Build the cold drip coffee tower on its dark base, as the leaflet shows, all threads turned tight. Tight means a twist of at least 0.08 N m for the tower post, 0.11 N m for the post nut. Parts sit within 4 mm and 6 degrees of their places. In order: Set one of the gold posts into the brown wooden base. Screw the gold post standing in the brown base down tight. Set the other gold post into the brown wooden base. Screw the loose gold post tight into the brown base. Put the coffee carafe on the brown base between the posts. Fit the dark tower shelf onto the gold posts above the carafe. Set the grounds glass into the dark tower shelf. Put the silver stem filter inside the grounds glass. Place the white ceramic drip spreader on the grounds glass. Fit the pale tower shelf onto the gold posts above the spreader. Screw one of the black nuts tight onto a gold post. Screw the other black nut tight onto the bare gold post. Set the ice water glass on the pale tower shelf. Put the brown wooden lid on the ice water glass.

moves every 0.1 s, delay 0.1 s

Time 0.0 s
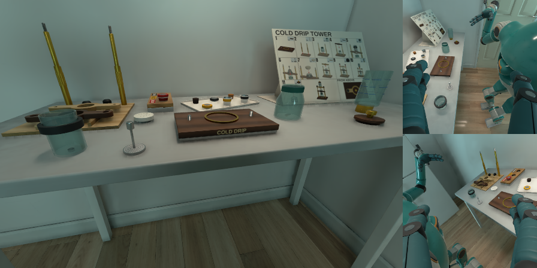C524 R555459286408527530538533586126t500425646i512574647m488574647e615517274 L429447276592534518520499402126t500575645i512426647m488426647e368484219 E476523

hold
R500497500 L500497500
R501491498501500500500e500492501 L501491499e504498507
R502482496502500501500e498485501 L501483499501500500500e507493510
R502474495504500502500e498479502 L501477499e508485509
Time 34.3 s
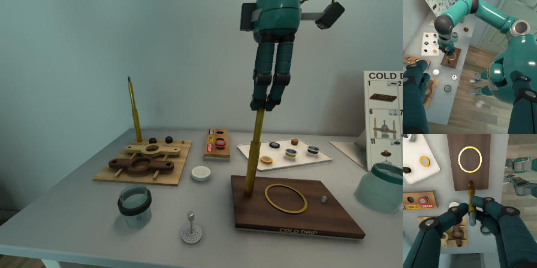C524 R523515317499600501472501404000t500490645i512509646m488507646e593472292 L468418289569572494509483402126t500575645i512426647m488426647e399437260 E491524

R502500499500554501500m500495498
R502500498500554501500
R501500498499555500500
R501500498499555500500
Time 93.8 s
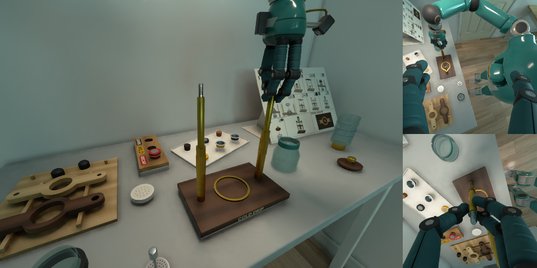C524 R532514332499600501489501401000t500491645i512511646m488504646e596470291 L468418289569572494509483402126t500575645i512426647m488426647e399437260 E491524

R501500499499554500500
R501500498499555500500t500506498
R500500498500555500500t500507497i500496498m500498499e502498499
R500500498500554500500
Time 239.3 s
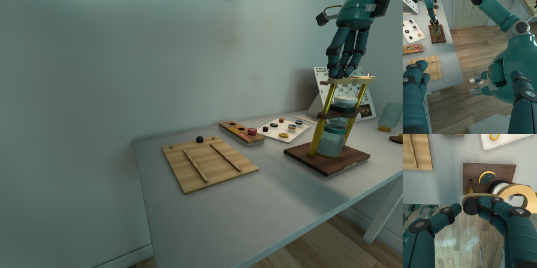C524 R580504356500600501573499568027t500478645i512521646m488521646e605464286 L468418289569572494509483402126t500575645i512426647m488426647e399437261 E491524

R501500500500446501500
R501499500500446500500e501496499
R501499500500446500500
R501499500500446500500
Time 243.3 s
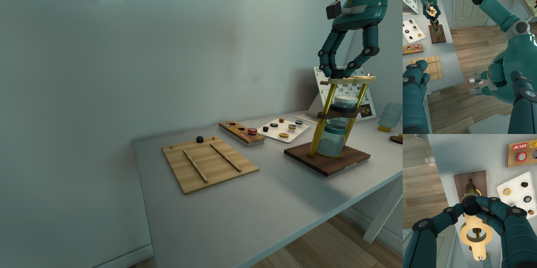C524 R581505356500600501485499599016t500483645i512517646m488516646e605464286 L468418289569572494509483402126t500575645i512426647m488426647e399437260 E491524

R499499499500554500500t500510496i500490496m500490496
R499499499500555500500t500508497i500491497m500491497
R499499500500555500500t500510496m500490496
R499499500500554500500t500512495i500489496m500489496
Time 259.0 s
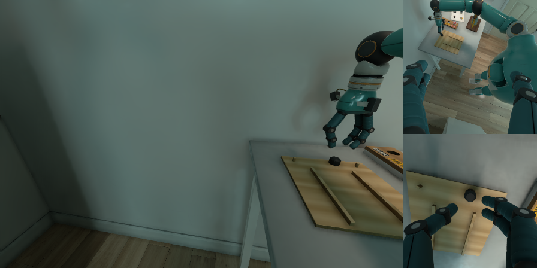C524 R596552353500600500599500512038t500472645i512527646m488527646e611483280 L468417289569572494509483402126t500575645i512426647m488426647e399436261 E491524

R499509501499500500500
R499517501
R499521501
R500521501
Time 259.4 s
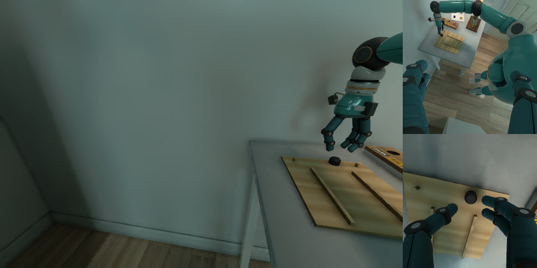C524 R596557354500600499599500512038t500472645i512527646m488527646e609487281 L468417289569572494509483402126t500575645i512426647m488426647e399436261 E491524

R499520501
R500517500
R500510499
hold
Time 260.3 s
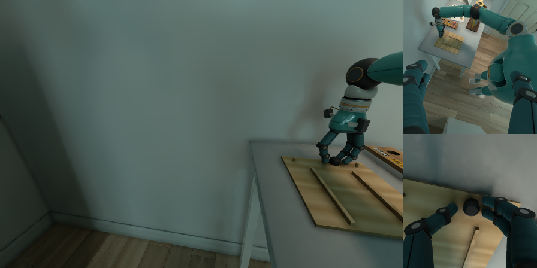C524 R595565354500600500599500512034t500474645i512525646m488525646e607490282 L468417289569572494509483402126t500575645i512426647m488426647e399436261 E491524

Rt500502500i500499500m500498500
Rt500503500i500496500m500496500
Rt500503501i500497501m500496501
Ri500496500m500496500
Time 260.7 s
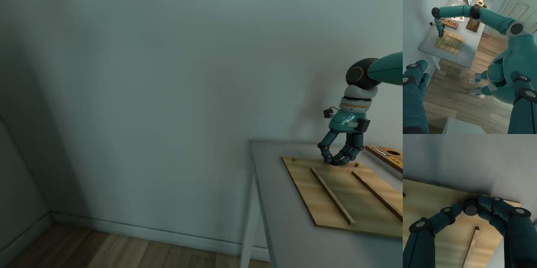C524 R595565354500600500599500512022t500481645i512519646m488519646e607490282 L468417289569572494509483402126t500575645i512426647m488426647e399436261 E491524

Rt500505498i500497499m500495498
Rt500515493i500490496m500488495
Rt500521490i500485494m500484493
Rt500519492i500486495m500485494
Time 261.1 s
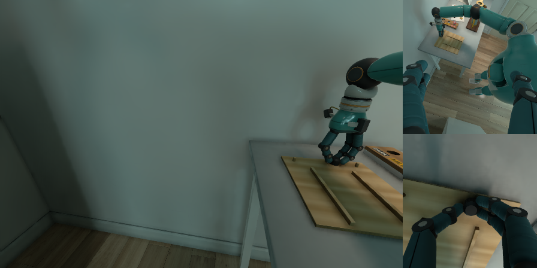C524 R595565354500600500599500512017t500483644i512517646m488517646e607490282 L468417289569572494509483402126t500575645i512426647m488426647e399436261 E491524

Rt500516494i500488496m500486495
Rt500514495i500489497m500487496
hold
Rt500513495i500490497m500488496
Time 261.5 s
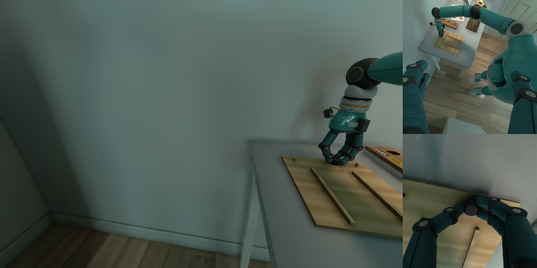C524 R595565354500600500599500512017t500483645i512517646m488517646e607490282 L468417289569572494509483402126t500575645i512426647m488426647e399436261 E491524

R500498500t500512495i500491497m500489496
R500490501t500511495i500492497m500490496
R499479501t500511496
R497472500t500510496i500493497m500491497e506483499
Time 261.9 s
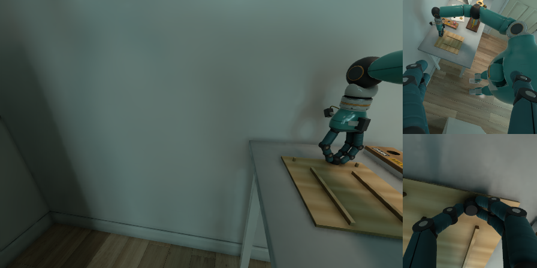C524 R596562354500600500599500512017t500483645i512517646m488517646e608488281 L468417289569572494509483402126t500575645i512426647m488426647e399436261 E491524

R494469498
R488462497499501500500
R483457495498502500500t500511496m500490497
R481452495
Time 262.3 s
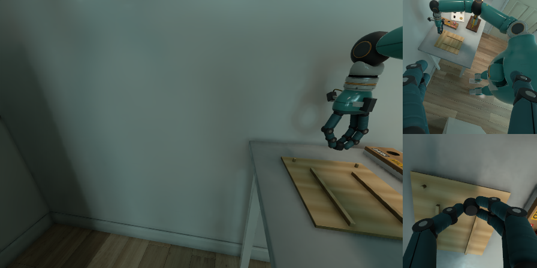C524 R592547353500600499599500511017t500483645i512517646m488517646e611480281 L468418289569572494509483402126t500575645i512426647m488426647e399437261 E491524

R481452495498501500500
R480452495498502500500
R480452495i500492497m500490496
R481453494499502500500e495478505
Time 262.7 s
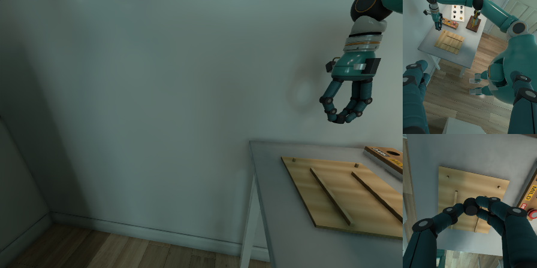C524 R583526350500600497600500509017t500483645i512517646m488517647e611472282 L468418289569572494509483402126t500575645i512426647m488426647e399437261 E491524

R481453494498502500500i500492498e492478506
R480452495e490479507
R480453495498501501500e489476507
R481454495e489469505
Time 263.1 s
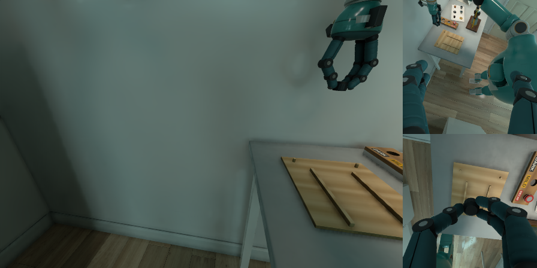C524 R575505348500600496600500507017t500483645i512517646m488517646e607462285 L468418289569572494509483402126t500575645i512426647m488426647e399437261 E491524

R483457496499502500500e488466503
R486466496e489471502
R490477497499501500500e492480501
R496489499i500493498e495490501
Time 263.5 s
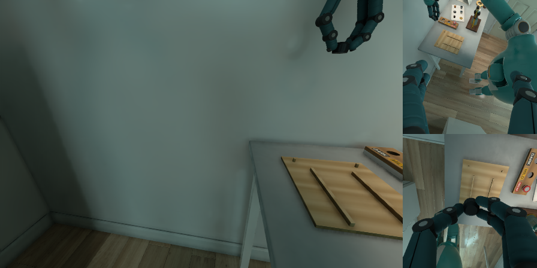C524 R568488345500600494600500505017t500483645i512517646m488517646e603450285 L468418289569572494509483402126t500575645i512426647m488426647e399437261 E491524

R499497500
hold
hold
hold
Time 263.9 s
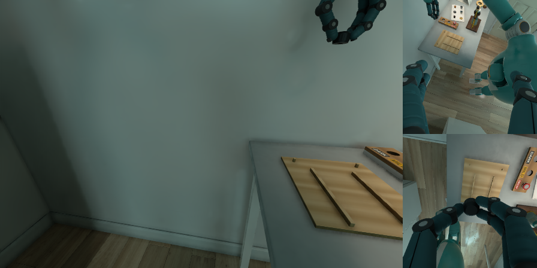C524 R568487345500600494600500504017t500483645i512517646m488517646e602449285 L468418289569572494509483402126t500575645i512426647m488426647e399437261 E491524

hold
B499499498
B497495493
B495490487
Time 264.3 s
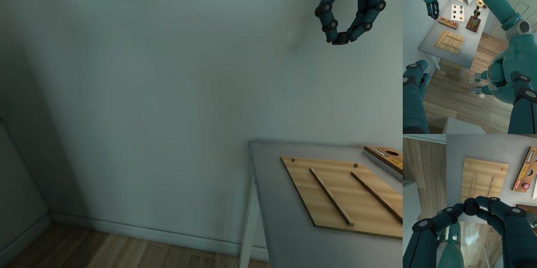C524 R568487345501600494600500504017t500483645i512517646m488517646e603449285 L468418289569572494509483402126t500575645i512426647m488426647e399437260 E491524

B492485480
B488480473
B485475467
B483471462
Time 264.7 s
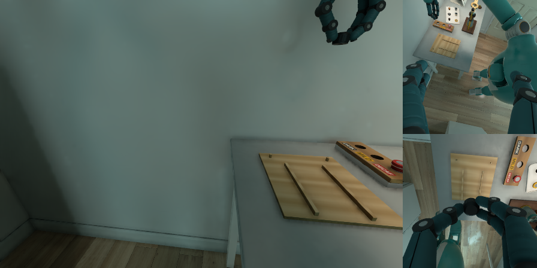C524 R568487345501600494600500504017t500483645i512517646m488517646e602449285 L468418289569572494509483402126t500575645i512426647m488426647e399437260 E491524

B482469459
B480467456
B479466453
B479465452
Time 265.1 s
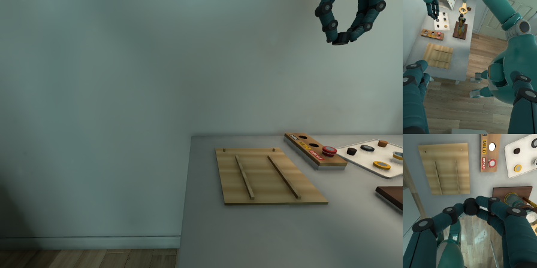C524 R568487345500600494600500504017t500483645i512517646m488517646e602449285 L468418289569572494509483402126t500575645i512426647m488426647e399437260 E491524

B479465453
B480466454
B481468456
B482470460
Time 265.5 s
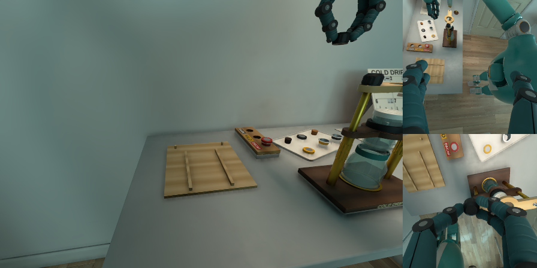C524 R568487345500600494600500504017t500483645i512517646m488517646e602449285 L468418289569572494509483402126t500575645i512426647m488426647e399437260 E491524

B484473464
B487477470
B489482475
B492487482
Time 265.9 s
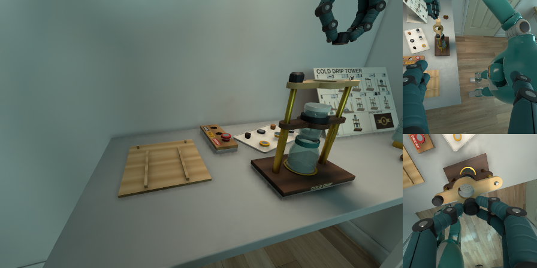C524 R568487345500600494600500504017t500483645i512517646m488517646e602449285 L468418289569572494509483402126t500575645i512426647m488426647e398437261 E491524

B495492489
B498496495
hold
hold
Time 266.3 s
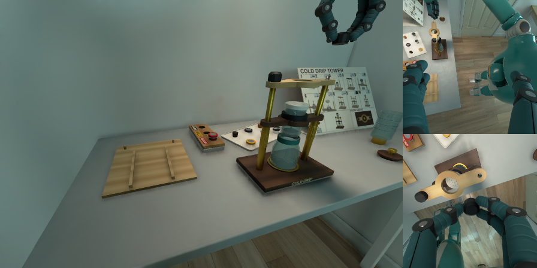C524 R568487345500600494600500504017t500483645i512517646m488517646e602449285 L468418289569572494509483402126t500575645i512426647m488426647e399437261 E491524

hold
hold
hold
hold
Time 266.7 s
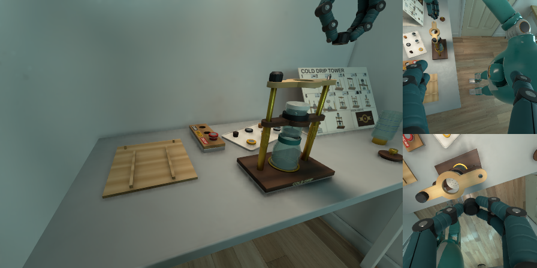C524 R568487345500600494600500504017t500483645i512517646m488517646e602449285 L468418289569572494509483402126t500575645i512426647m488426647e399437261 E491524

hold
R503508509501502500500
R507514517502505500500
R512510520503509500500
R514502518504511500500
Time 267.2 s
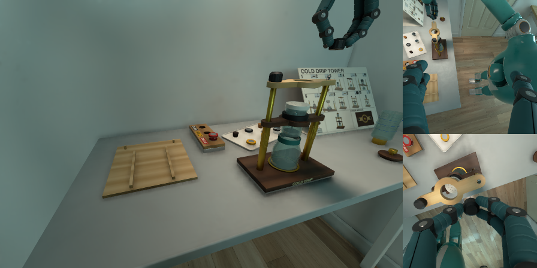C524 R570490350500600495600500499017t500483645i512517646m488517646e600451287 L468418289569572494509483402126t500575645i512426647m488426647e399437261 E491524

R510501511504509500500
R505503504502505499500
R502503501501502499500
hold
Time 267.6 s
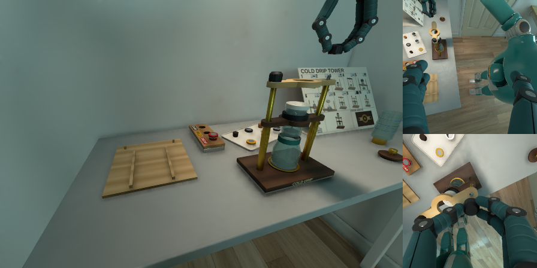C524 R573491354500600500599500488017t500483645i512517646m488517646e600451287 L468418289569572494509483402126t500575645i512426647m488426647e399437261 E491524

hold
hold
R500500499500478500500
R501500499500455501500
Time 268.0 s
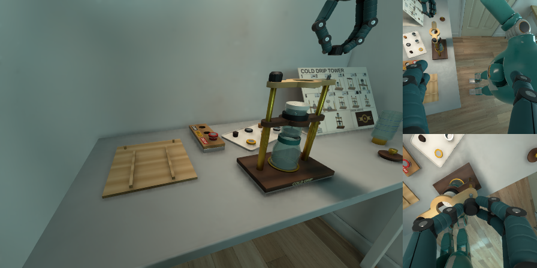C524 R573491354500600500600500501017t500483645i512517646m488517646e601451287 L468418289569572494509483402126t500575645i512426647m488426647e399437261 E491524

R501500499500446501500i500492497
R501500499500446500500t500513495i500491497m500489496e501499499
R500500500500446500500t500514494i500490496m500488495
R500499500500446501500t500515494i500489496m500487495
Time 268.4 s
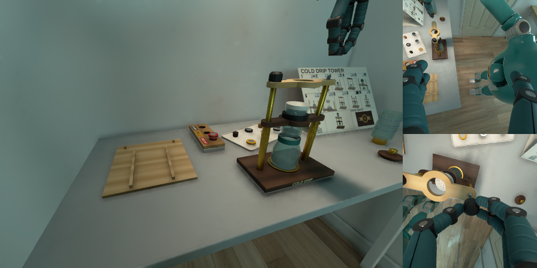C524 R574492354500600500569500573017t500483645i512517646m488517646e601452287 L468418289569572494509483402126t500575645i512426647m488426647e399437260 E491524

R501500500500445501500
R501500500500445500500t500516493m500487495
R501500500500446500500e500498500
R500500500500446501500
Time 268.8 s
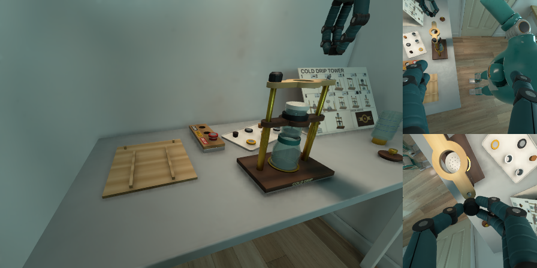C524 R574492354500600500494500600017t500483645i512516646m488517646e601452287 L468418289569572494509483402126t500575645i512426647m488426647e399437260 E491524

R501499500500445501500
R501500501500445500500i500489496m500486495
R500501501500445500500
R500501501500446500500e499498500
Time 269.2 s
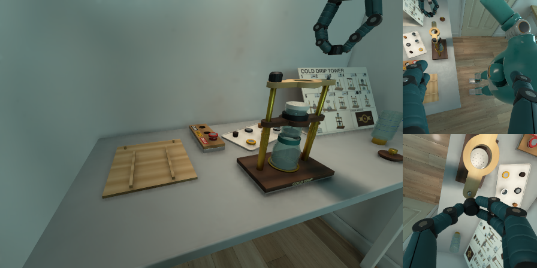C524 R574492354500600500422500563017t500483645i512516646m488517646e601453287 L468418289569572494509483402126t500575645i512426647m488426647e399437260 E491524

R500500501500446500500
R500499501500446501500
R500501500499445501500
R500500501500446500500
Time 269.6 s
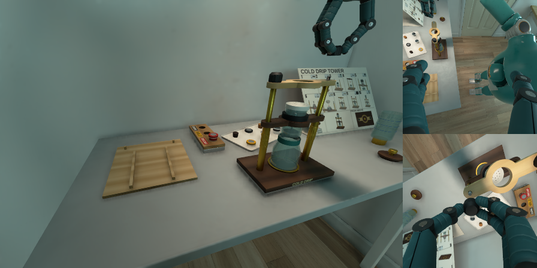C524 R574492355500600500401500486017t500483645i512516646m488517646e601453287 L468418289569572494509483402126t500575645i512426647m488426647e399437260 E491524

R500500501500446500500
R499500500500445500500e500498500
R499500500500445501500
R499499500500449501500
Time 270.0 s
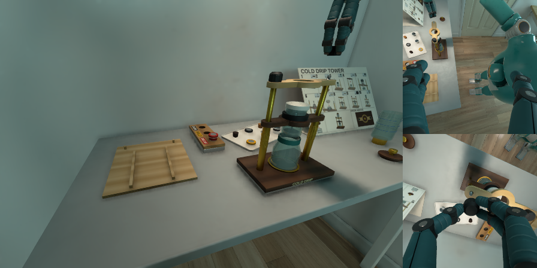C524 R574492355500600500443500418017t500483645i512516646m488517646e600453287 L468418289569572494509483402126t500575645i512426647m488426647e399437261 E491524

R500499500500469500500
R500500500500489500500
Rt500513495i500491497m500488496
Rt500510496i500493498m500490497
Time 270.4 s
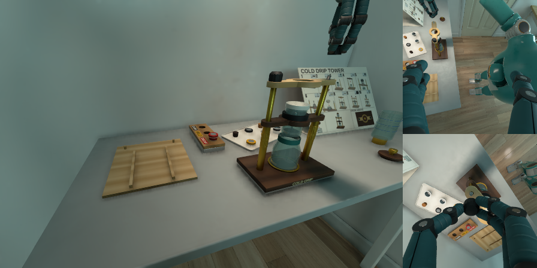C524 R574491355500600500468500405017t500483645i512516646m488517646e600453287 L468418289569572494509483402126t500575645i512426647m488426647e399437261 E491524

R500502500
R501508499
R501515498501500500500
R501519498
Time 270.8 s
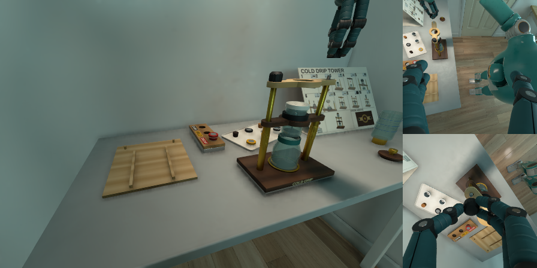C524 R574495354500600500467500405017t500483645i512517646m488517646e602455287 L468418289569572494509483402126t500575645i512426647m488426647e399437261 E491524

R501520499
R500516499
R500512499
R500509500501500499500
